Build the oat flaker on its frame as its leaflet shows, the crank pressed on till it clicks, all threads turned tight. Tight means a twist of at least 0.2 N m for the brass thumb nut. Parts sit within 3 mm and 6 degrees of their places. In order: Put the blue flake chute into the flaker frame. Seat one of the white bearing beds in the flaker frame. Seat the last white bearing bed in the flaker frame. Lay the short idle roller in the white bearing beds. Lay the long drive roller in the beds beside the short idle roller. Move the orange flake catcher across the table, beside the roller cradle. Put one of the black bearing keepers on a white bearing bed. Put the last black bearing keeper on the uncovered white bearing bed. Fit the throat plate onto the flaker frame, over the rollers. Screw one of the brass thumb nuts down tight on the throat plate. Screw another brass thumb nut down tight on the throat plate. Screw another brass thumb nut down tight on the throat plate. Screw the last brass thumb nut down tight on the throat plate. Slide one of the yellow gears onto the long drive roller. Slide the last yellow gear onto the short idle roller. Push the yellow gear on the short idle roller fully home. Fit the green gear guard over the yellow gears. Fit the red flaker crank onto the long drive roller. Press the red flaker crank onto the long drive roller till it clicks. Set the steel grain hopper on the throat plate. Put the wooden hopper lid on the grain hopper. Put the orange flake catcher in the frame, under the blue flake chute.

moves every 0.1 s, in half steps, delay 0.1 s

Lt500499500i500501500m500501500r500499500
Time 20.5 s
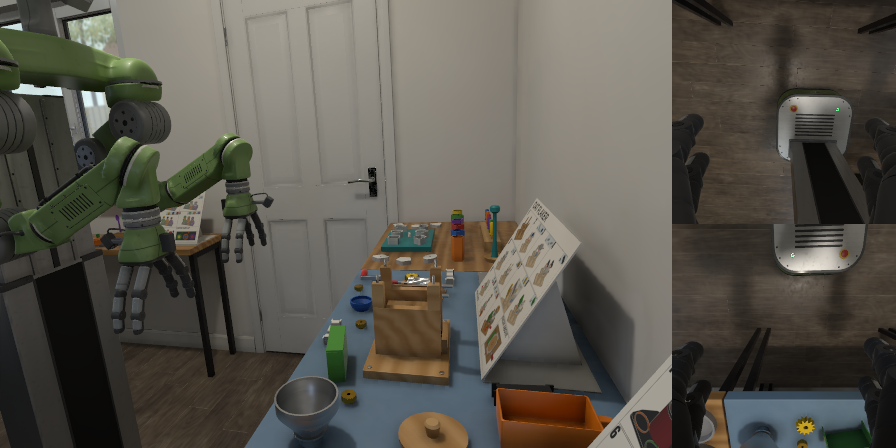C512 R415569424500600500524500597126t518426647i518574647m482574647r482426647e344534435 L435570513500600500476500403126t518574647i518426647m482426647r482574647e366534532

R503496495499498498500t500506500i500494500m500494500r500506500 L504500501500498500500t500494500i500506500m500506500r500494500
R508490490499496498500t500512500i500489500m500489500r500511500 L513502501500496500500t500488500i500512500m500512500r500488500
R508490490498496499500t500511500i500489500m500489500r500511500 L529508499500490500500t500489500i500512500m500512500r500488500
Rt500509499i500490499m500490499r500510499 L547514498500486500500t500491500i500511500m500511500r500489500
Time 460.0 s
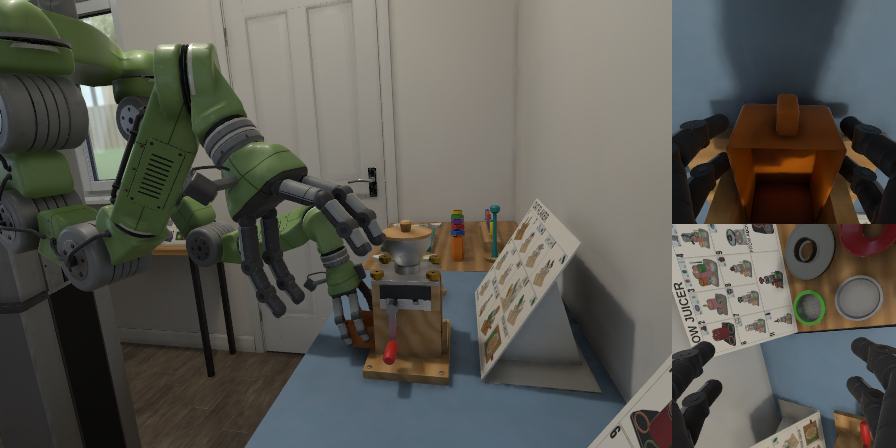C512 R494534353552581472429559539112t518436647i518563647m482563647r482436647e412536398 L506604461529595493526500597091t519554647i518447647m482447647r482553647e419560496

L450502515
L445502519499500498500t500495500i500502500m500502500r500498500
L450502515t500489500i500508500m500507500r500492500
L462502512t500487500i500511500m500511500r500488500
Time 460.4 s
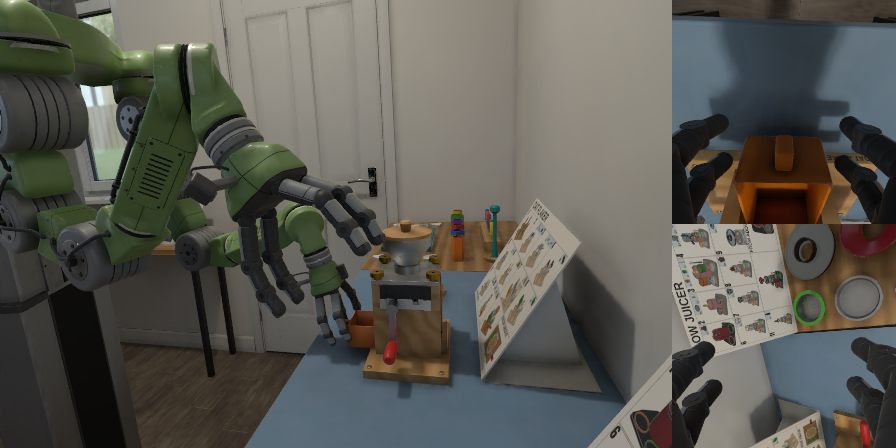C512 R494534353552581472429559539112t518436647i518563647m482563647r482436647e412536398 L496604464530595492526500597088t519551647i518447647m482448647r482553647e411563500

L477502506i500511500m500511500r500488500
Li500510500m500511500r500490500
Lt500498500i500505500m500505500r500495500
L499498502t500497500i500504500m500504500r500496500
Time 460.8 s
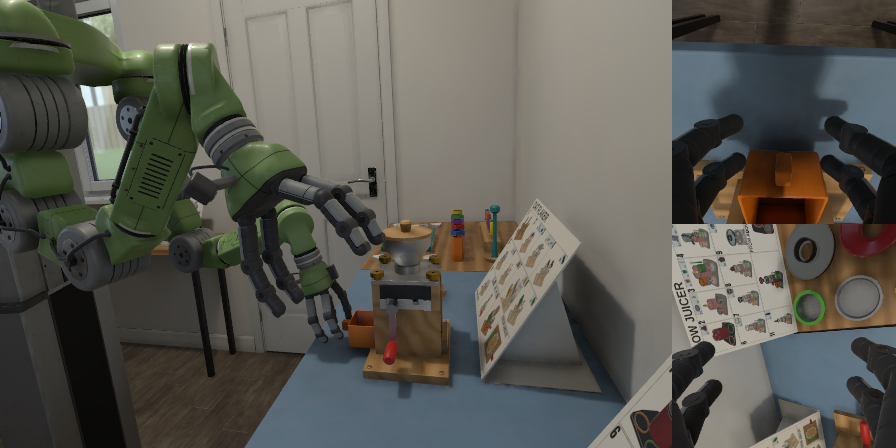C512 R494534353552581472429559539112t518436647i518563647m482563647r482436647e412536398 L492605465530595492526500597064t519540647i518460647m482460647r482540647e406565502

Li500504499m500505499r500495499
Lt500489498i500517497m500517497r500483497
L502500499t500496499i500505499m500505499r500495499
L508500498t500501500i500497501m500496501r500504501
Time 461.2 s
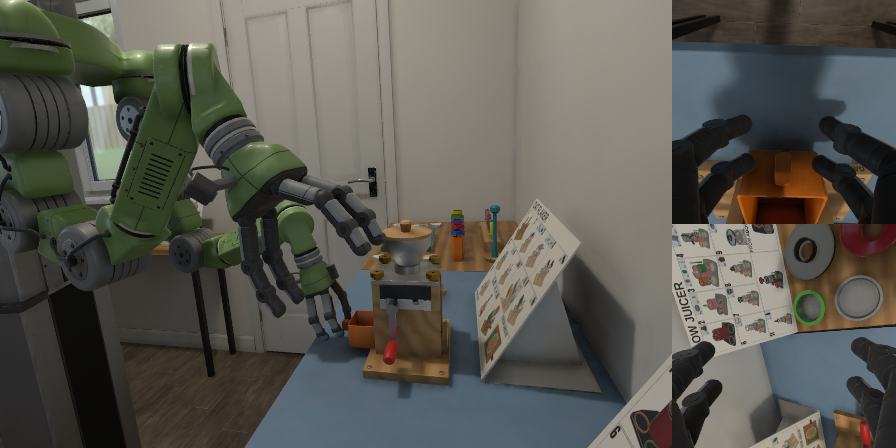C512 R494534353552581472429559539112t518436647i518563647m482563647r482436647e412536398 L492605465530595492526500597047t519533646i518470645m482471645r482529645e406565502

L521498494
L535498493m500494501
L543498491
L543498489
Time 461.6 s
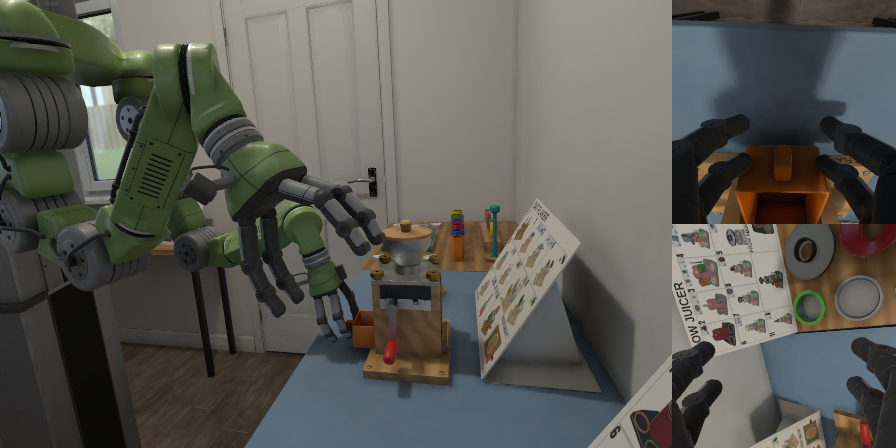C512 R494534353552581472429559539112t518436647i518563647m482563647r482436647e412536398 L497605463530595492526500597057t519536646i518464647m482464647r482536647e410563500

L541498489
L537498492
L530498494
L521498494
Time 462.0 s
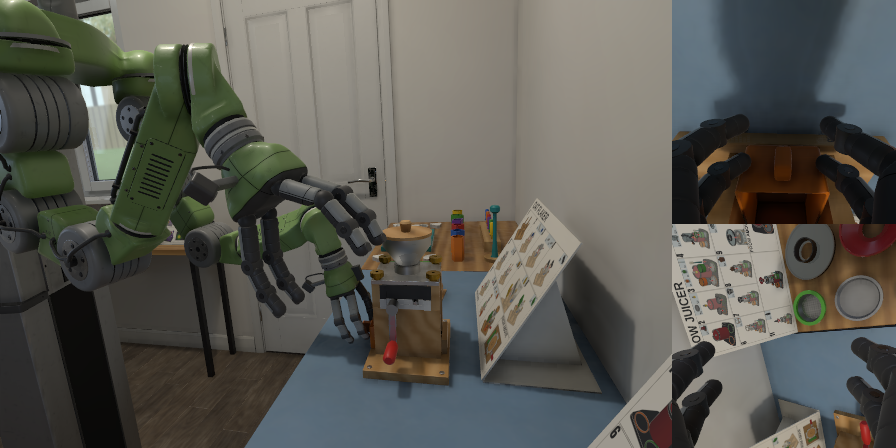C512 R494534353552581472429559539112t518436647i518563647m482563647r482436647e412536398 L506605461529595492526500597057t519537646i518464647m482463647r482537647e418561497

L514498496
L508498500
hold
hold
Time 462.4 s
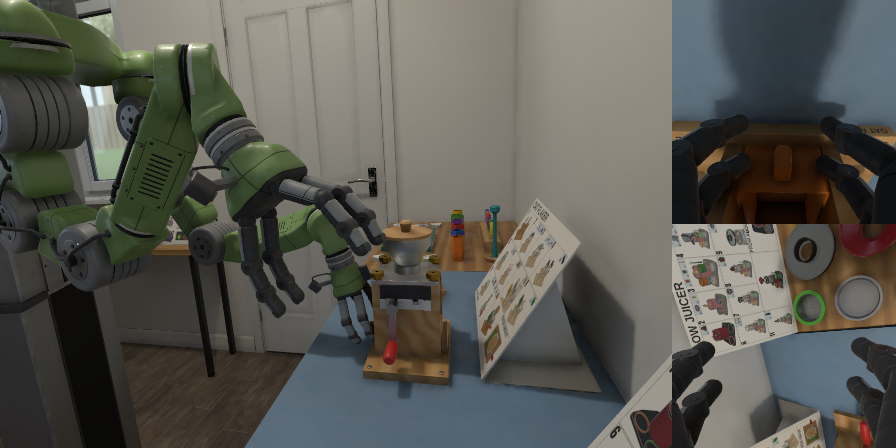C512 R494534353552581472429559539112t518436647i518563647m482563647r482436647e412536398 L509605460530595492526500597057t519537646i518464647m482463647r482537647e421559496

L498498501
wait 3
L491498504
L481496507
L472484510
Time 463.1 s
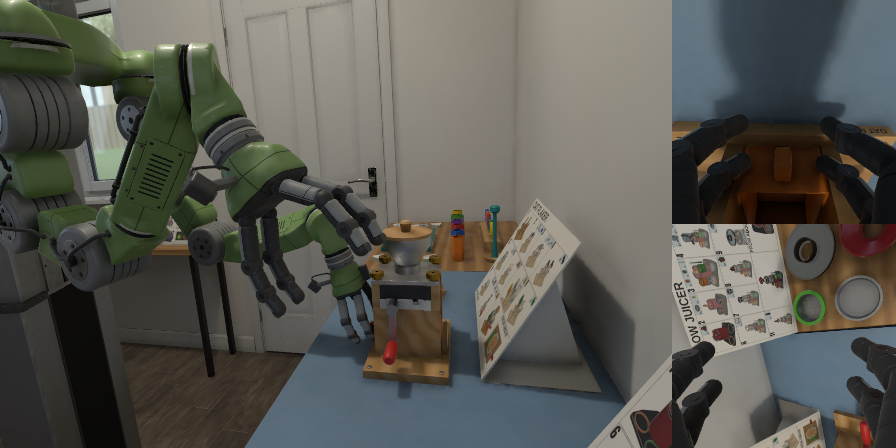C512 R494534353552581472429559539112t518436647i518563647m482563647r482436647e412536398 L508605460530595492526500597057t519537646i518464647m482463647r482537647e421559496

L465468509
L465456509
L470452510
L479462508
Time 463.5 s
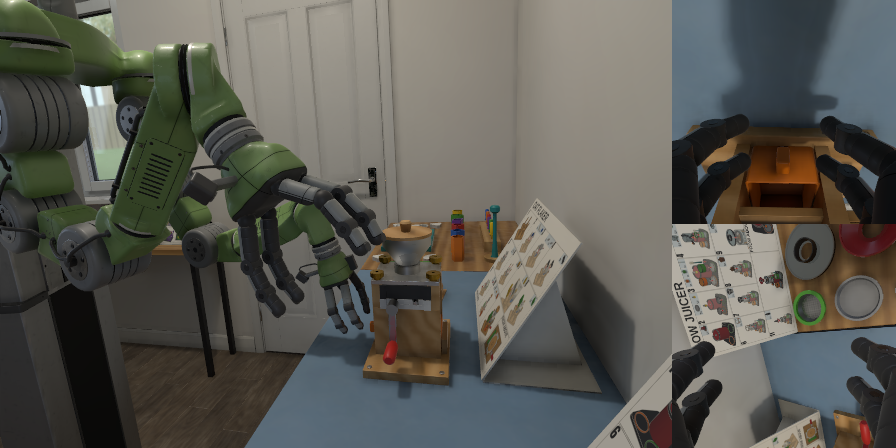C512 R494534353552581472429559539112t518436647i518563647m482563647r482436647e412536398 L502598462530595492526500597057t519537646i518463647m482463647r482537647e416561498

L486476504
L492488502
hold
hold
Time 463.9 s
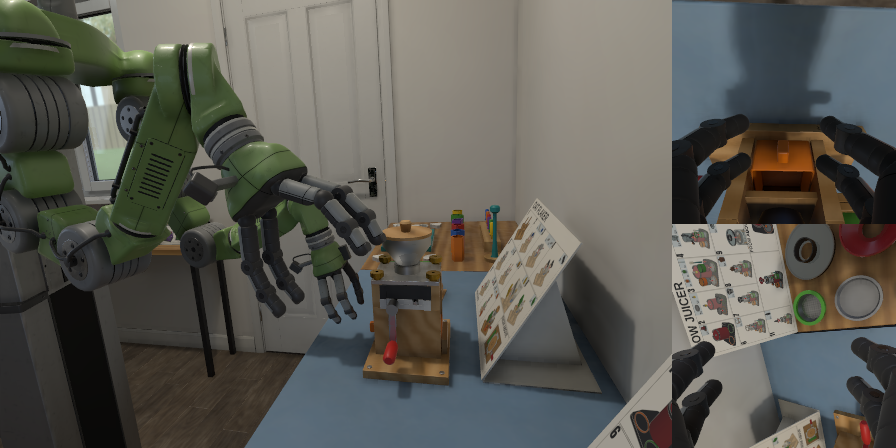C512 R494534353552581472429559539112t518436647i518563647m482563647r482436647e412536398 L499593463530595492526500597057t519537646i518463647m482463647r482537647e415561498

hold
L487496507t500506500i500494500m500494500r500505500
L472492518r500506500
L446488531
L422484543
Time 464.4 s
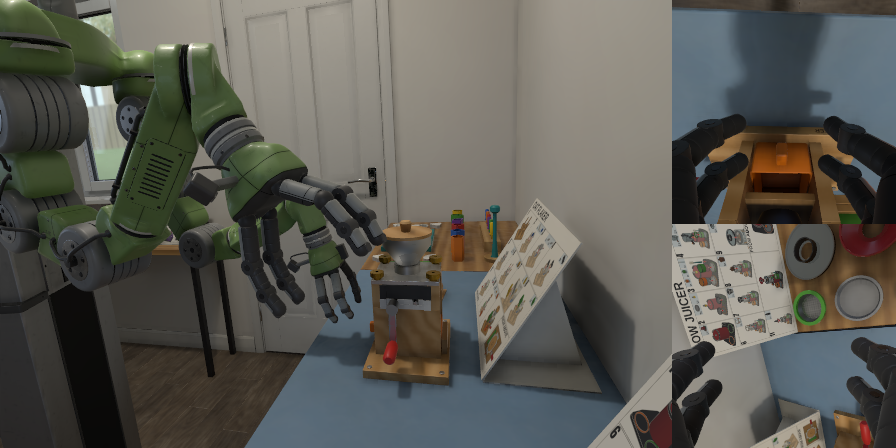C512 R494534353552581472429559539112t518436647i518563647m482563647r482436647e412536398 L497593464530595492526500597065t519541646i518460647m482460647r482540647e413561499

L401480555
L390478562i500499500m500499500
L394478559
L408482551
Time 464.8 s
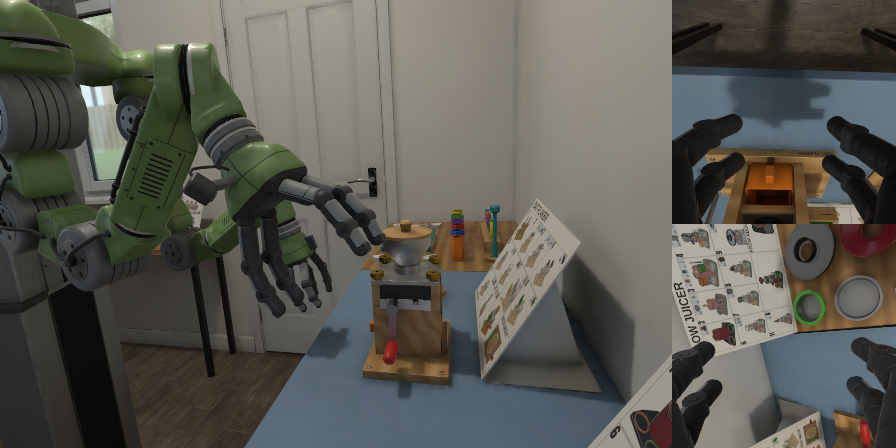C512 R494534353552581472429559539112t518436647i518563647m482563647r482436647e412536398 L478589474531595492526500597069t519542646i518458647m482458647r482542647e396565507

L435488536
L461494523501500502500
L482498511
L493500504
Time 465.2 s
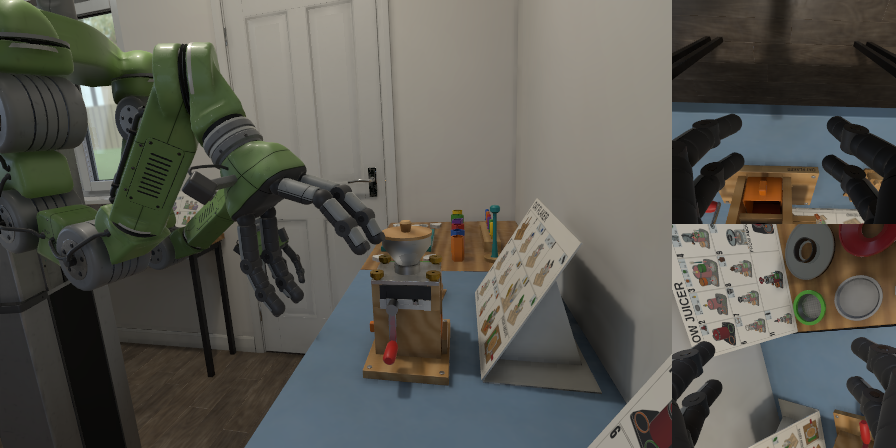C512 R494534353552581472429559539112t518436647i518563647m482563647r482436647e412536398 L464586482530595492526500596069t519542646i518457647m482457647r482542647e383564512

hold
hold
hold
hold
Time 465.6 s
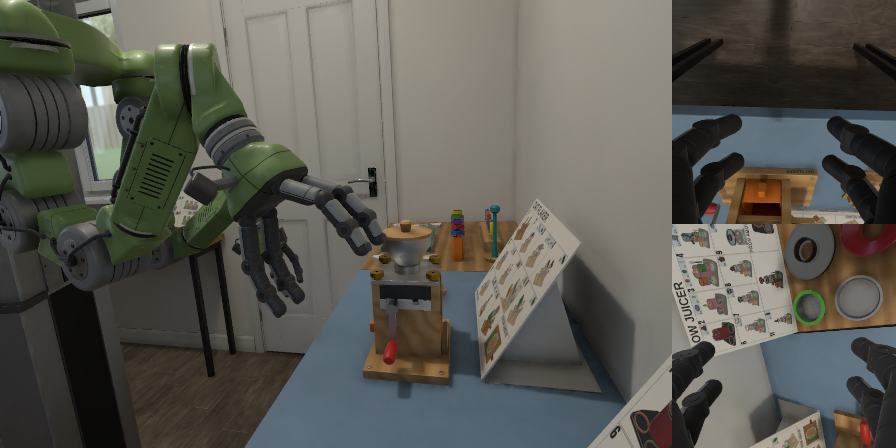C512 R494534353552581472429559539112t518436647i518563647m482563647r482436647e412536398 L464586483530595492526500597069t519542646i518457647m482457647r482542647e383564513

hold
hold
hold
hold
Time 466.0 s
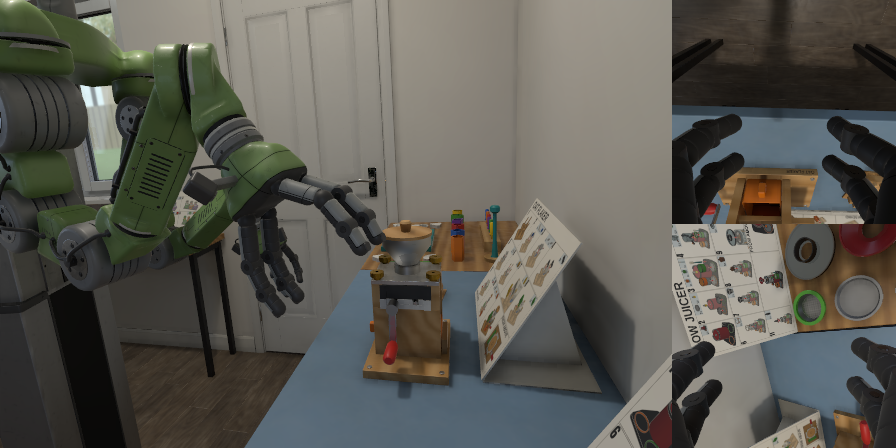C512 R494534353552581472429559539112t518436647i518563647m482563647r482436647e412536398 L464586483530595492526500596069t519542646i518457647m482457647r482542647e383564513

hold
hold
hold
hold
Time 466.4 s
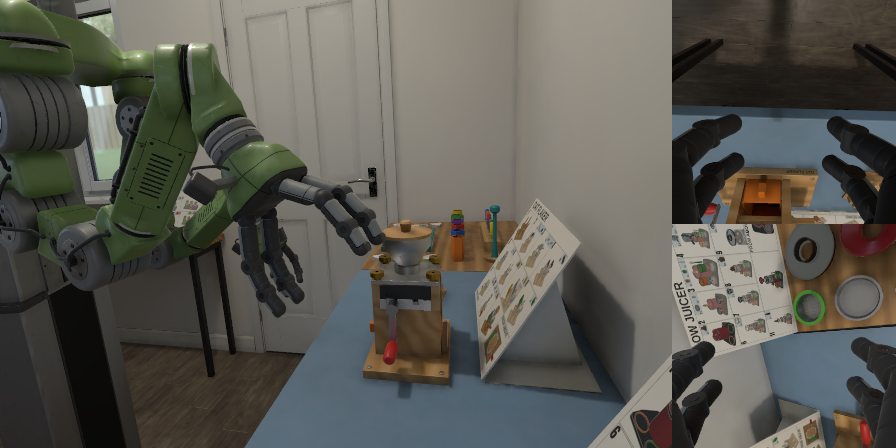C512 R494534353552581472429559539112t518436647i518563647m482563647r482436647e412536398 L464586483530595492526500596069t519542646i518457647m482457647r482542647e383564513

done
